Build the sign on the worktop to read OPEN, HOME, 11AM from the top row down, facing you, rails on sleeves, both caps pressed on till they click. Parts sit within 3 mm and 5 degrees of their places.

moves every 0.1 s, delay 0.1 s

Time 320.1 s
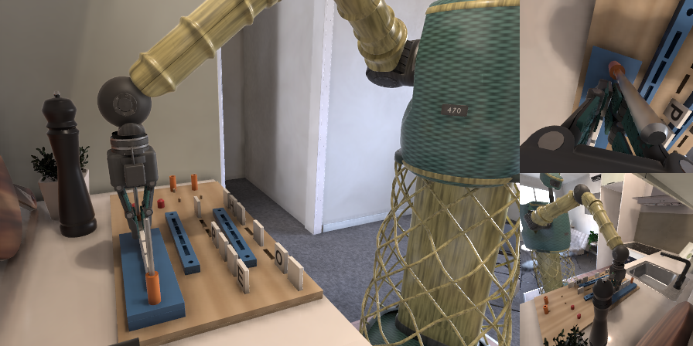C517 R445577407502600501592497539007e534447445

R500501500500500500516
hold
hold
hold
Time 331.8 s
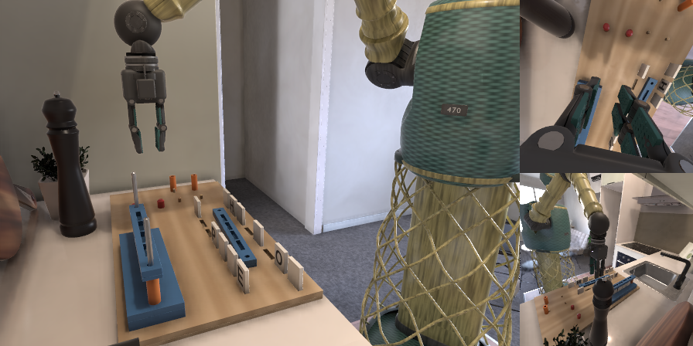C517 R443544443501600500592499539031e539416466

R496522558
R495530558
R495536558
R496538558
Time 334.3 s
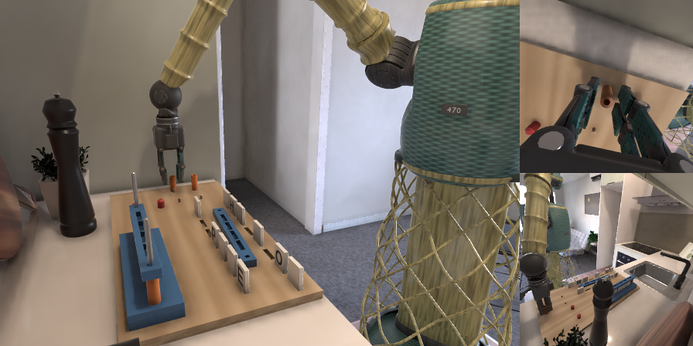C517 R439582499502600500592498539021e508425495

hold
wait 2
R501498500
R501493500
R501483497
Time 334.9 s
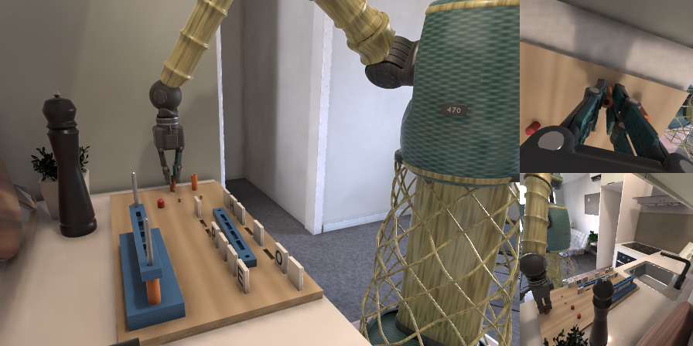C517 R439581499502600500592498539012e509424495

R502473492
R505466481
R508462469
R511460456501500500500
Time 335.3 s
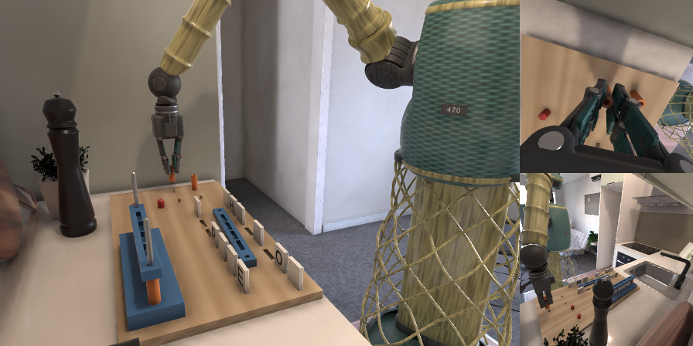C517 R440569494502600500592499539012e518416490

R513460448
R514461445
R515461445
R516462445
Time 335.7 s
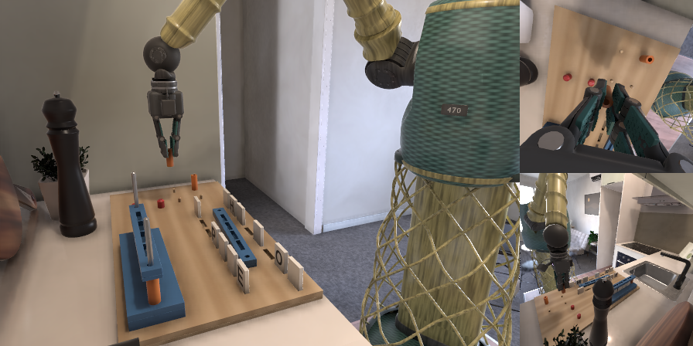C517 R445552472501600501592498539012e535411477

R515463446
R515469446
R515477445
R515487445
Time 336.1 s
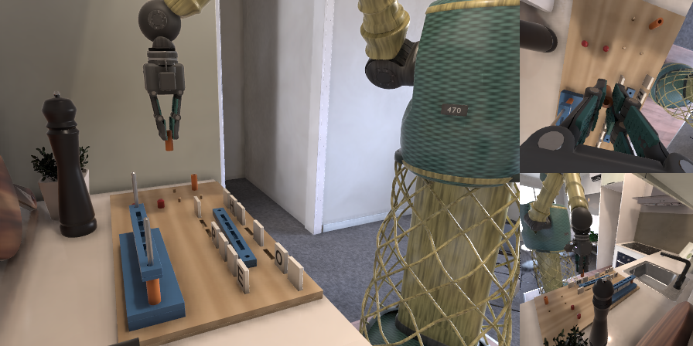C517 R451538449501600501592498539012e548409467

R514495445
R514500445
R513501445
R512501445
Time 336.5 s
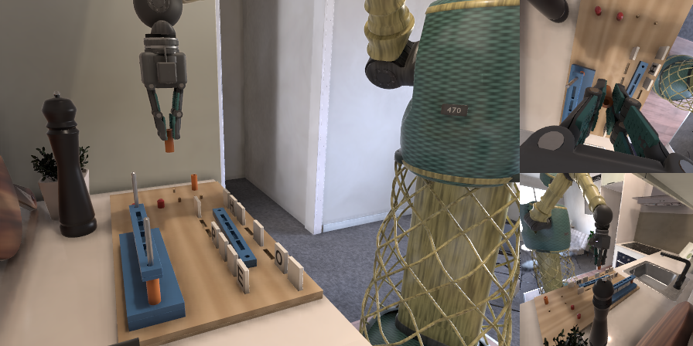C517 R457535425501600502592498539012e555415457

R511500444
R509500444
R508500444
R507501444
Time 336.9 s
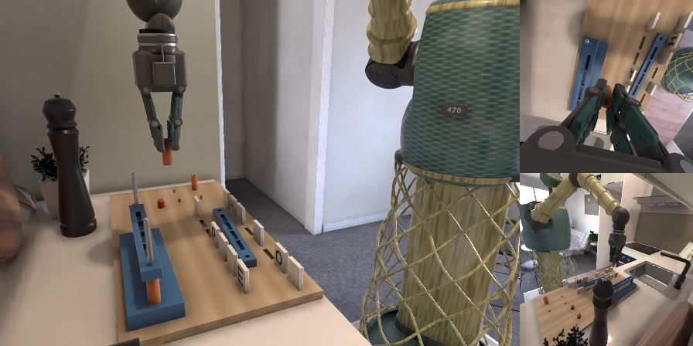C517 R461535401501600502592498539012e557423447

R505501443
R503501445
R501502447
R500506456
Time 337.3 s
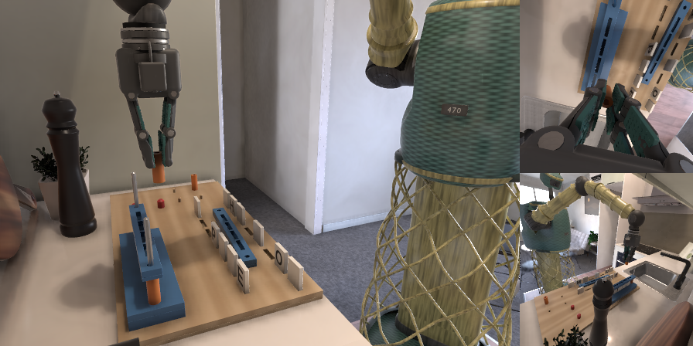C517 R463535377501600502592498539012e555436439

R499510468
R498510482
R498508493
hold
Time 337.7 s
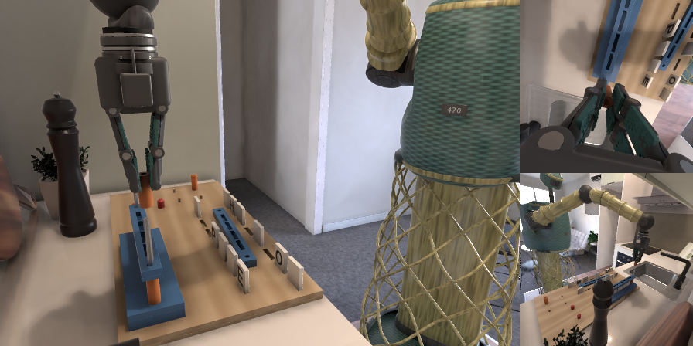C517 R462539365501600502592498539012e552444436

hold
hold
R501500500
R501501500
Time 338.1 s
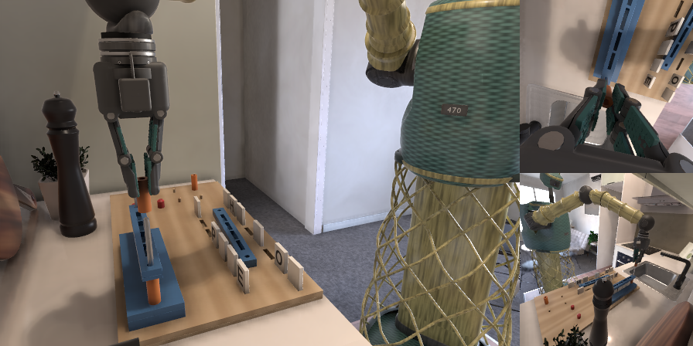C517 R462540365501600501592498539012e552444436

R501503500
R501504499
R500505499
R500505500
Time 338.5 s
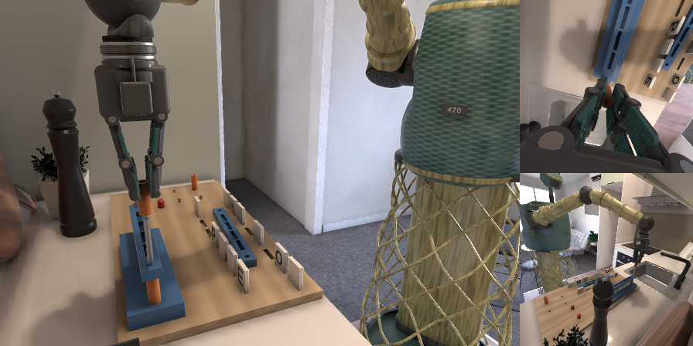C517 R462541364501600501592498539012e551445436

R500505500
R501505500
R500505500
R500505500
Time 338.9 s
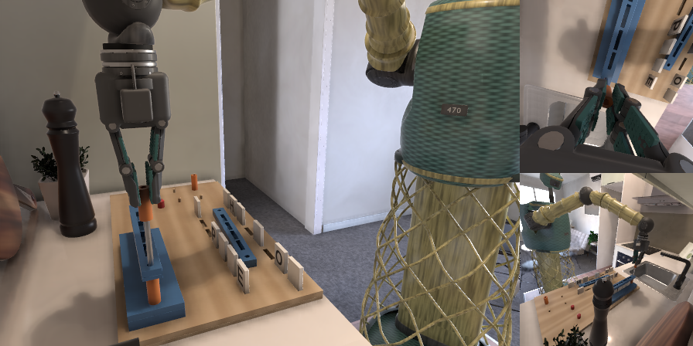C517 R462543364501600501592498539012e551446435

hold
hold
hold
R501502500
R500506500
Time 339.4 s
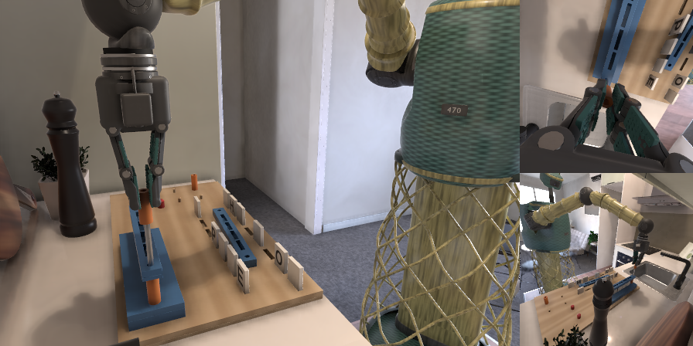C517 R462544364501600501592499539012e551446435

R500513500
R500520500e500510495
R500526500
R500528500
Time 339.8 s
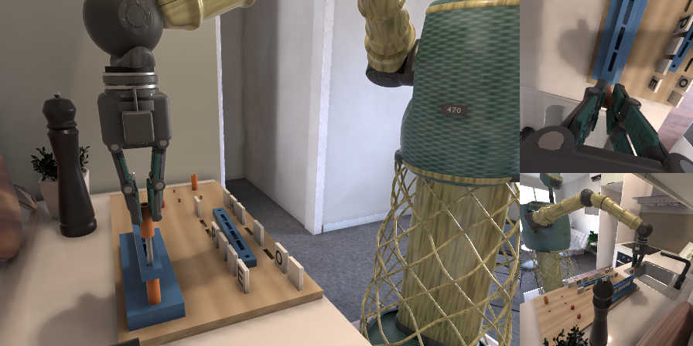C517 R462552364501600501592498539012e551450433

R501525500
R500518500
R500510500
R500505500499500500519
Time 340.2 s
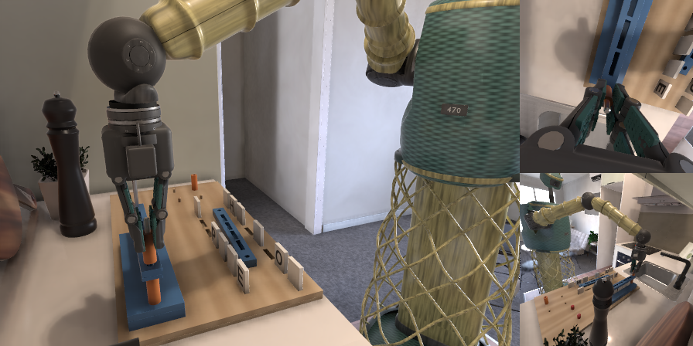C517 R462560365501600501592498539012e549454432

R500503500
R500501501500500500500
hold
hold
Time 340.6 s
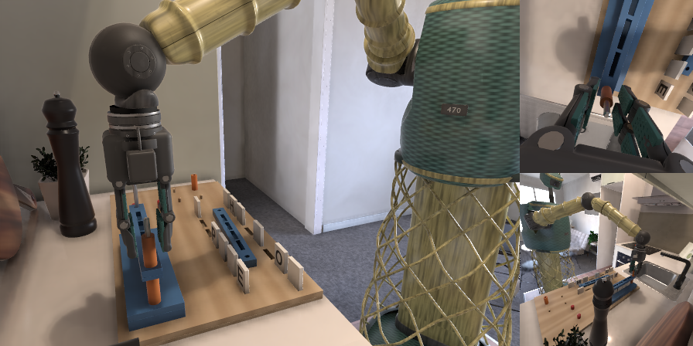C517 R462560365501600501592498539031e549454432

hold
hold
R500497500
R500493500
R500483501
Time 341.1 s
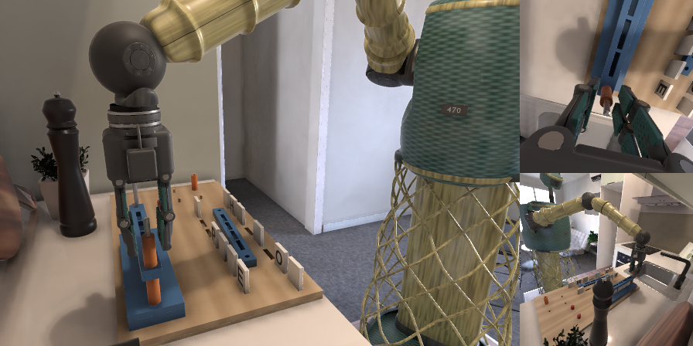C517 R462559365501600501592499539031e549453433

R500474504
R500468513
R499469525
R498477539
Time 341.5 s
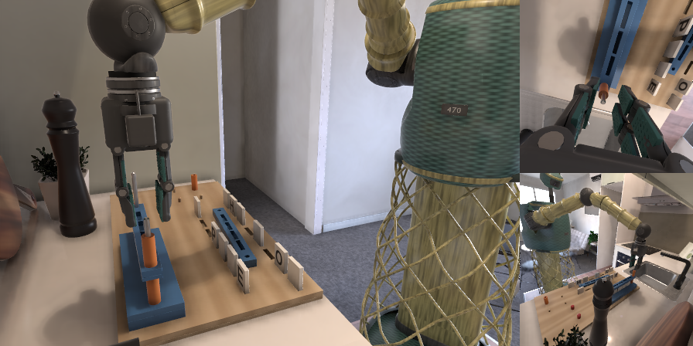C517 R462547370501600501592499539031e552443436

R496487550
R496495555
R496498557e505472517
R497500557
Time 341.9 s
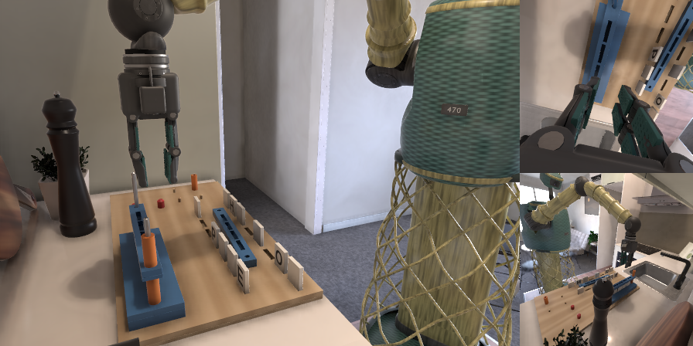C517 R460543393501600500592499539031e554429444

R497500557
R496501557
R496501558
R496501557
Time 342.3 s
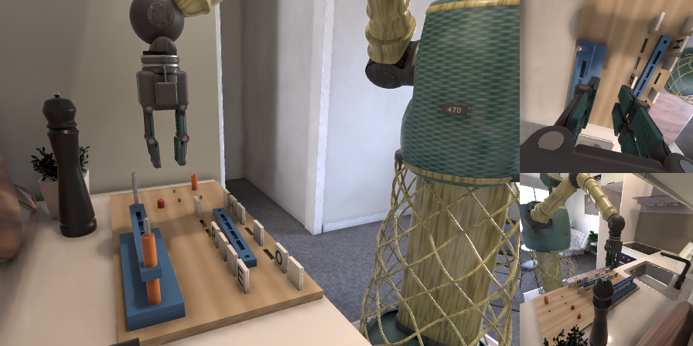C517 R459543417501600500592499539031e553419453

R497500557
R497500556
R496501556
R496506557
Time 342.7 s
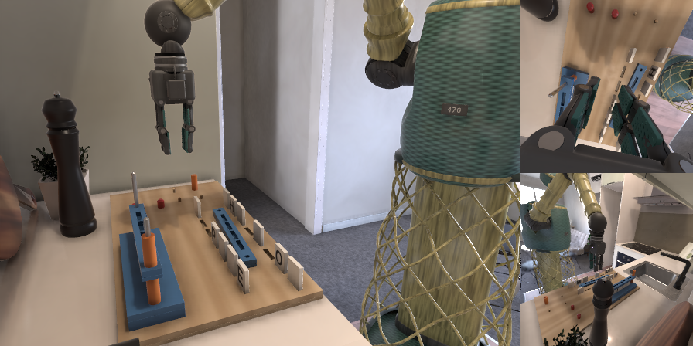C517 R458543441501600500592499539031e550410464

R496513557
R496522557
R496530557
R496535557
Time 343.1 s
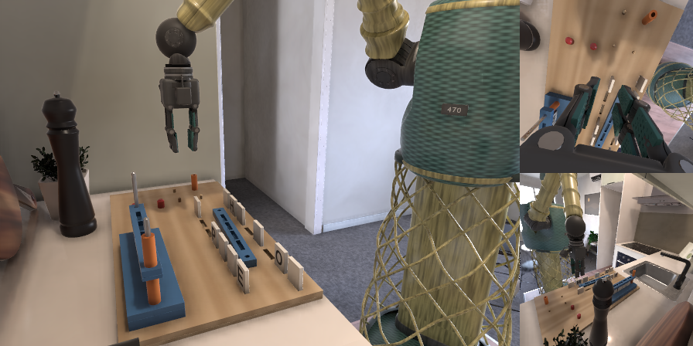C517 R456552466502600500592498539031e540407476

R496537557
R497537556
R497536554
R497532549
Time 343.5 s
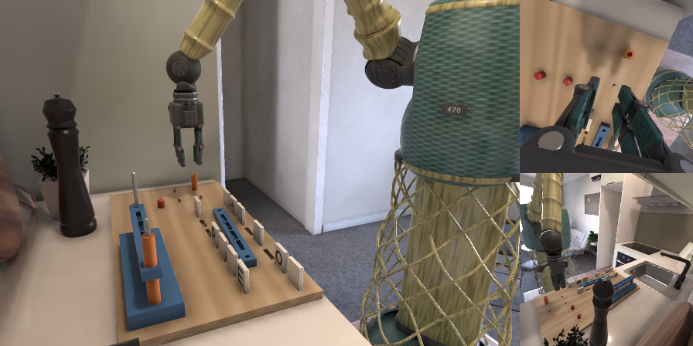C517 R455567490502600500592498539031e525411489

R497526541
R499516526
R500508512
R501502503501500501500
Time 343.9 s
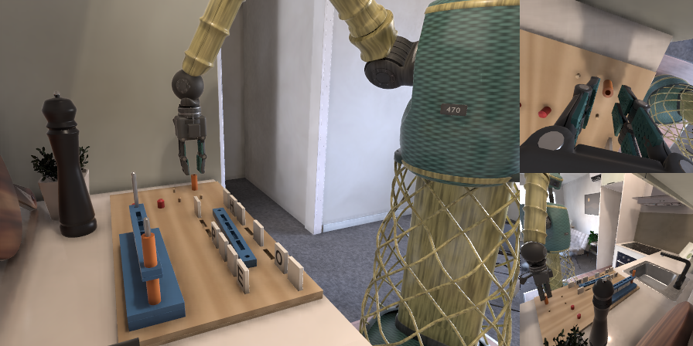C517 R454575502502600500592498539031e516414497

R501500500
hold
hold
R500504500
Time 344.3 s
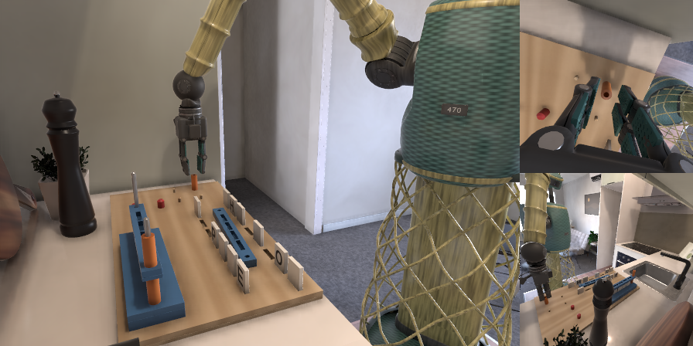C517 R454575502501600501592499539031e517414496

R501508500
R501511500
R500513500
R500511499
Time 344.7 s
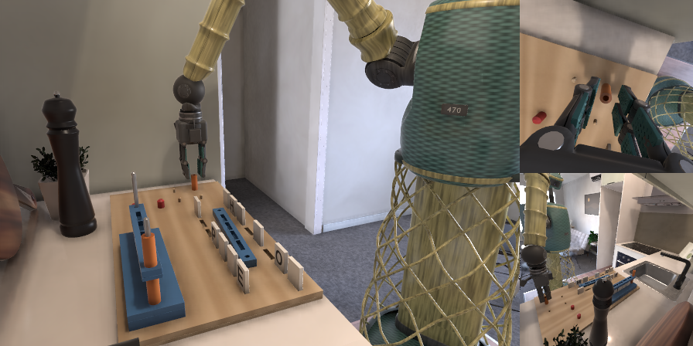C517 R454580502501600501592498539031e514417497

R500507499
hold
hold
R501500500500500500469
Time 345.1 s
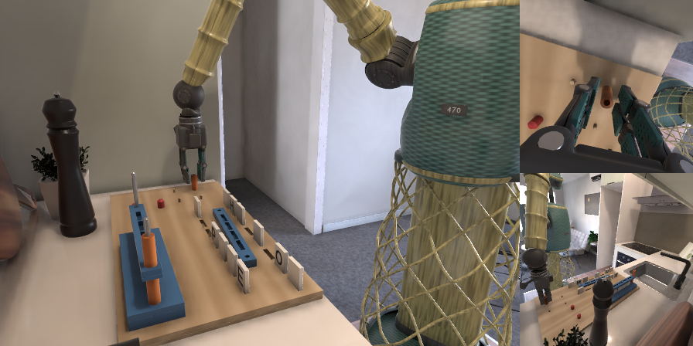C517 R454581502501600501592499539031e513418496

hold
hold
hold
hold
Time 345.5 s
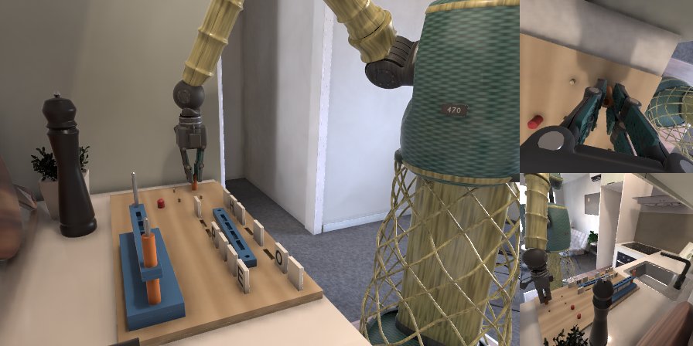C517 R454581502501600501592498539012e513418496

hold
R501498500
R501494500
R500484498
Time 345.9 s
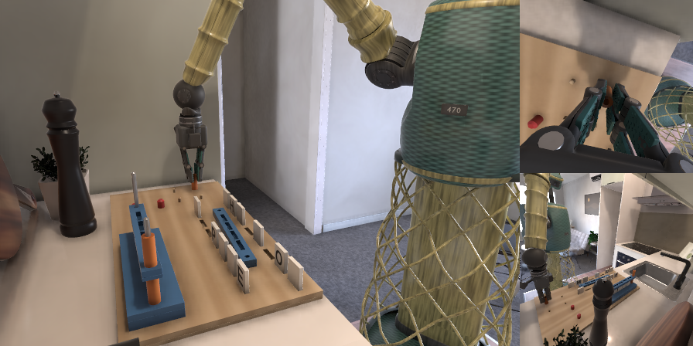C517 R454580502502600501592498539012e514417497

R500474493
R498466482
R497463470
R494462457
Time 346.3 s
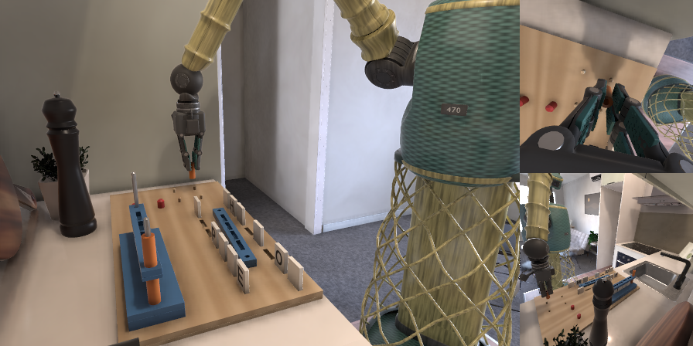C517 R453567495501600501592499539012e523411491

R493462449
R493462446
R493463445
R493463445
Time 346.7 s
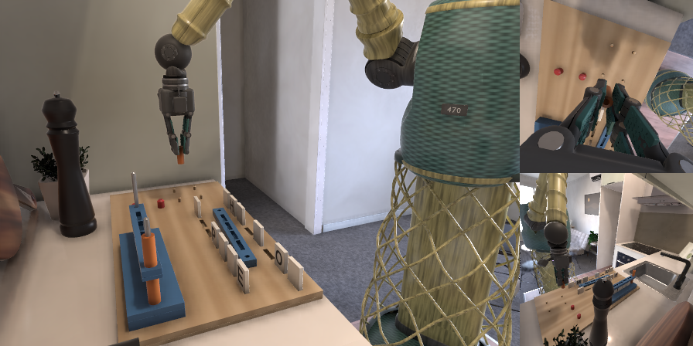C517 R449551473501600501592498539012e536409478

R492464445
R492470445
R492478445
R492488445
